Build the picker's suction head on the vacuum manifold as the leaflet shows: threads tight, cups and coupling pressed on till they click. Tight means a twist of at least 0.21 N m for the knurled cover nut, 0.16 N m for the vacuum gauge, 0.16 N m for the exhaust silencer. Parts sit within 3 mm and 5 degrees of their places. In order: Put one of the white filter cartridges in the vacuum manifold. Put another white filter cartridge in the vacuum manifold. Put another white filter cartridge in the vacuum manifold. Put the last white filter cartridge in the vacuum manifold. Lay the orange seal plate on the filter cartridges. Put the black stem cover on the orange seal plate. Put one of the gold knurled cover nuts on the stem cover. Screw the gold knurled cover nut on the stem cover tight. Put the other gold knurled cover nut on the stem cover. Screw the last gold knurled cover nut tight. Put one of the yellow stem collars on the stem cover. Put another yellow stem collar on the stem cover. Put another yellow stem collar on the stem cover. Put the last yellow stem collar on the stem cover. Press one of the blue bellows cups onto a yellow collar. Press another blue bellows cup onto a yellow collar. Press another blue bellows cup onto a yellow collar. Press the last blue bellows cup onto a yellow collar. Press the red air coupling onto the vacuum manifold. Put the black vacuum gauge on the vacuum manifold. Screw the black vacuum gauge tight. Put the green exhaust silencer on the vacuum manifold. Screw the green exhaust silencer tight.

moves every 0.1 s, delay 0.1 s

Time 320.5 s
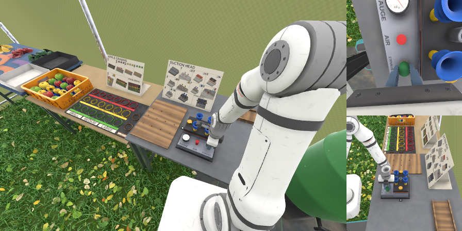C551 R551669329500600501546499589025e548526290

R500500500500518500500
R500500500500513500500
R500500500500510500500
hold
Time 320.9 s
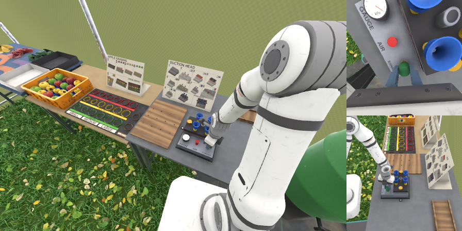C551 R551669329500600501567499574026e548526290

hold
hold
R500500500500501500514
R500500500500501500508
hold
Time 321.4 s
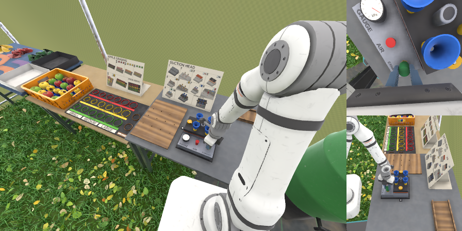C551 R551669329500600501570499572025e548526290

hold
hold
hold
R500496500
R500491500
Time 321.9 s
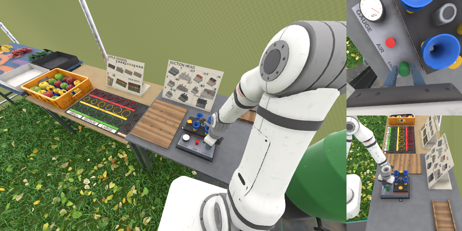C551 R551669329500600501570499571033e548526290

R500483500
R500476499
R499468497
R498463495500500500540
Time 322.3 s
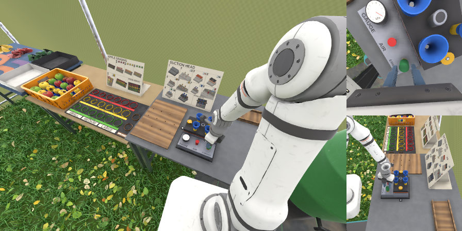C551 R551662329500600501570499571033e548523283

R496464493500500500540
R496468492500500500540
R497475493499500500540
R498481494499500500540
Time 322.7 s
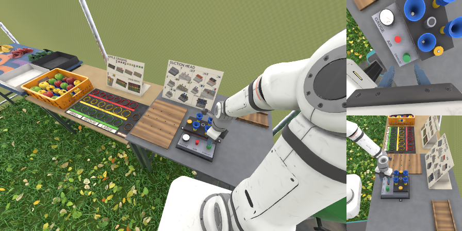C551 R550648327500600501570499571053e546518266

R498487496500500500540
R499492498500500500539
R500496499
hold
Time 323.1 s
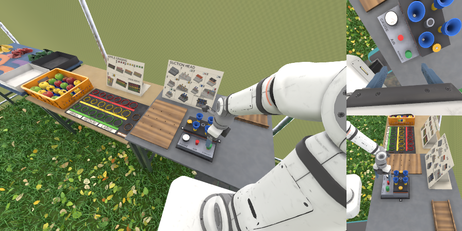C551 R549641325500600501570499571089e546517259

hold
hold
hold
hold
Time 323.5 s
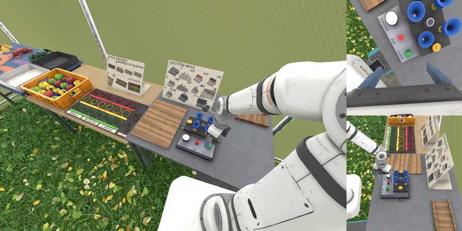C551 R549641325500600501570499571110e546517259

hold
hold
hold
hold
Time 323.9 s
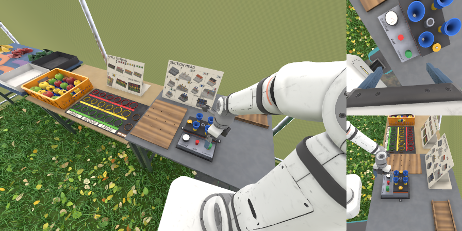C551 R549641325500600501570499571110e546517259

hold
hold
